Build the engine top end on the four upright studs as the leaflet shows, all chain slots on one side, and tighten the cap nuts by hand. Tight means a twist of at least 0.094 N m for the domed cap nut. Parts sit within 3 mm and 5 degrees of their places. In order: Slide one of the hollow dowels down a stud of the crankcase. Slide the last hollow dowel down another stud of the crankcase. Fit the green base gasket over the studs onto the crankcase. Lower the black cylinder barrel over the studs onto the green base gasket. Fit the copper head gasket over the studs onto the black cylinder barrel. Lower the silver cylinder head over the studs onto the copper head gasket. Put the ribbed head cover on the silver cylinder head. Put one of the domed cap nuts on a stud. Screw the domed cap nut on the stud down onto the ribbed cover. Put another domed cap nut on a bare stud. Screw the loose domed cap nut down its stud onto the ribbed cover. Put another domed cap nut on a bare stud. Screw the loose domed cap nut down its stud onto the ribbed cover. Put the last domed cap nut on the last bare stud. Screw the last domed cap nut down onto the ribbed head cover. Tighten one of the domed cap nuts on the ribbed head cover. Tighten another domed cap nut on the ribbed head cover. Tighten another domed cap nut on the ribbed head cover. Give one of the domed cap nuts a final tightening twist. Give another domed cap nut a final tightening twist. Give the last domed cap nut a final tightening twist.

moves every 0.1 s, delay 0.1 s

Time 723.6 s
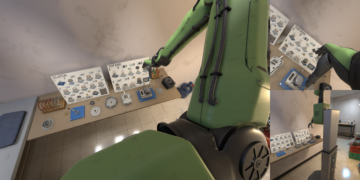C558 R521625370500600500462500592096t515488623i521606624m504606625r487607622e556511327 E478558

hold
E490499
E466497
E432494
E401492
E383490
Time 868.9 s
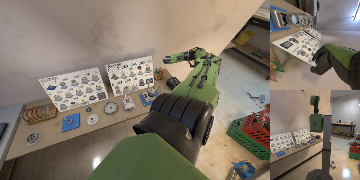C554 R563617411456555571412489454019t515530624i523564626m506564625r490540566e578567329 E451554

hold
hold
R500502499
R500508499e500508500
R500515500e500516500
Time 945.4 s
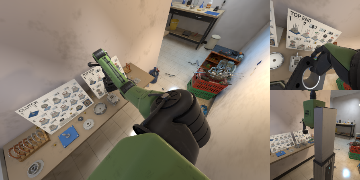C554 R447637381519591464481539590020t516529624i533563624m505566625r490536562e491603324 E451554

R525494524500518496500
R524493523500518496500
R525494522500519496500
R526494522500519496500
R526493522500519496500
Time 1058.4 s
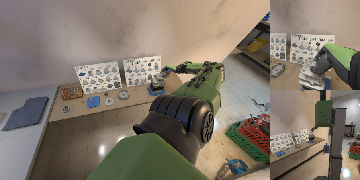C554 R560648400441580489479498598011t516530624i515566625m507545562r490543556e583572323 E451554

R500504498501500500500
hold
hold
R499500500
hold
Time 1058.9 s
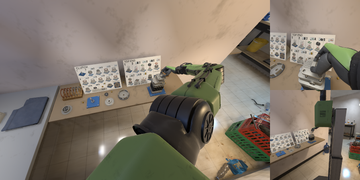C554 R560649400441581490480497598011t516530624i515566625m507545562r490543556e583573322 E451554

hold
hold
R500499500500501501500
hold
hold
R499500500
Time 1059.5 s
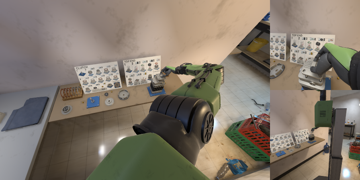C554 R560649400441580491480497598011t516530624i515566625m507545562r490543556e583573322 E451554

R499504500e500504500
R500510500e500510500
R500513500e500513500
R500509500e500510500
hold
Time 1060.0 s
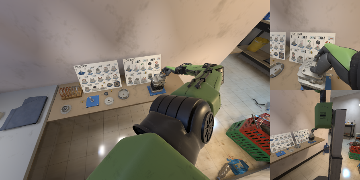C554 R560649400441580491480497598011t516530624i515566625m507545562r490543556e583573322 E451554

R500499500
hold
hold
hold
R500500500500500499500
hold
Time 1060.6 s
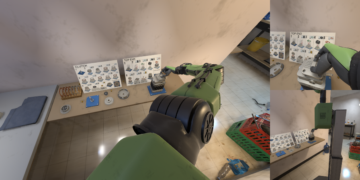C554 R560649400441580491481497598011t516530624i515566625m507545562r490543556e583573322 E451554

R500499500
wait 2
R500501500
R500505500e500506501
R500510499500499500500e500510501
R500509500e500509501
